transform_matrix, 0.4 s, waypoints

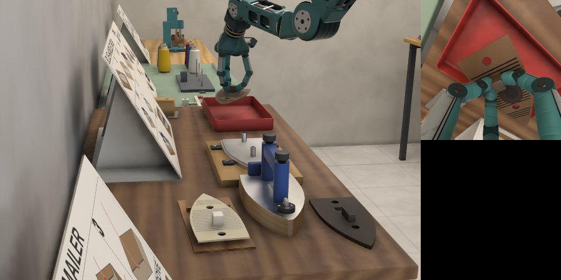R 442 -416 88, 6 1 -100, -36 93 -1, 8, tips 0 -5 153, 22 13 151, -5 3 153. Base. Camera 343 1303 452, 8 -95 -29, -100 -9 0
matrix: -0.930 -0.363 0.058 0.442 -0.363 0.932 0.014 -0.416 -0.059 -0.008 -0.998 0.088; gripper: 0.008; thumb: 0.000 -0.005 0.153; index: 0.022 0.013 0.151; middle: -0.005 0.003 0.153
base: 0.000 0.000 0.000

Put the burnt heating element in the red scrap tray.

matrix: -0.930 -0.363 0.060 0.443 -0.363 0.932 0.013 -0.415 -0.060 -0.010 -0.998 0.075; gripper: 0.017; thumb: 0.000 0.019 0.137; index: -0.003 -0.001 0.137; middle: 0.025 -0.014 0.128
